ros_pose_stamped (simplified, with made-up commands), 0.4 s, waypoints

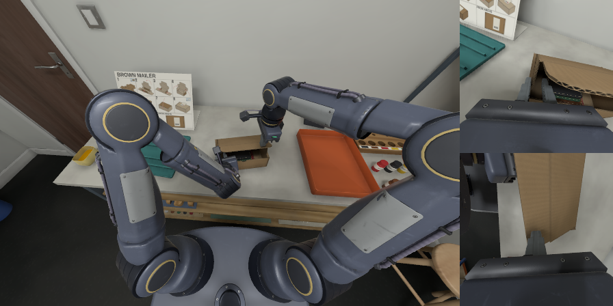R 446 -108 202, 9 2 -100, 98 19 9, 0. L 447 59 103, 85 17 -51, 24 -97 9, 22. Base. Camera 47 3 649, 61 3 -79, 4 -100 0
right_pose: {position: {x: 0.4464, y: -0.1084, z: 0.2016}, orientation: {x: 0.636, y: 0.771, z: 0.036, w: 0.029}}
right_gripper: {position: 0.0000}
left_pose: {position: {x: 0.4466, y: 0.0594, z: 0.1029}, orientation: {x: -0.858, y: -0.129, z: -0.497, w: 0.024}}
left_gripper: {position: 0.0217}
base: {forward: 0.0000, left: 0.0000, turn_left: 0.000}

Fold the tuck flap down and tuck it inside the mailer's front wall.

right_pose: {position: {x: 0.4283, y: -0.1124, z: 0.1698}, orientation: {x: 0.636, y: 0.770, z: 0.036, w: 0.028}}
left_pose: {position: {x: 0.4112, y: 0.0882, z: 0.1276}, orientation: {x: -0.857, y: -0.131, z: -0.497, w: 0.025}}
base: {forward: 0.0000, left: 0.0001, turn_left: 0.000}
